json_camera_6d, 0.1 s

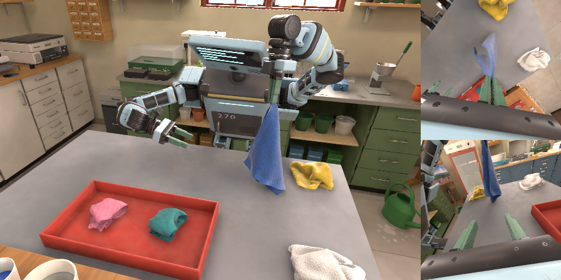R -90 2 1001, 92 38 -1, -21 48 -85, 60. L 198 -131 821, -8 93 36, 39 36 -85, 4. Base. Camera 1476, 2 -86 -50
{"right": {"position": [-0.090, 0.002, 1.001], "rotation": [0.321, -0.787, -0.527, -0.211, 0.483, -0.850], "gripper": 0.060}, "left": {"position": [0.198, -0.131, 0.821], "rotation": [0.918, -0.073, 0.390, 0.389, 0.357, -0.849], "gripper": 0.004}, "base": [0.000, 0.000, 0.000]}

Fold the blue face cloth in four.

{"right": {"position": [-0.090, 0.002, 1.001], "rotation": [0.321, -0.787, -0.526, -0.211, 0.482, -0.850], "gripper": 0.060}, "left": {"position": [0.198, -0.132, 0.821], "rotation": [0.917, -0.073, 0.391, 0.391, 0.356, -0.849], "gripper": 0.001}, "base": [0.000, 0.000, 0.000]}
